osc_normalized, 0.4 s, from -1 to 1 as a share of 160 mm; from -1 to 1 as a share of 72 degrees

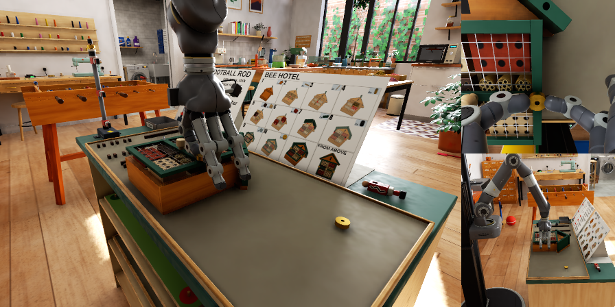R 495 52 107, 0 0 -100, -16 -99 0, 18, tips 0 -23 157, 30 104 172, 0 18 159, -30 108 170. Camera 186 -328 309, 67 65 -36, 69 -72 0

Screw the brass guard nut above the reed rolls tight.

[-0.001, 0.003, 0.000, 0.002, 0.001, -0.244, 0.96, 0.000, 0.000, 0.000, 0.000, -0.030, 0.014, 0.000, -0.012, -0.007, 0.000, 0.000, 0.000]
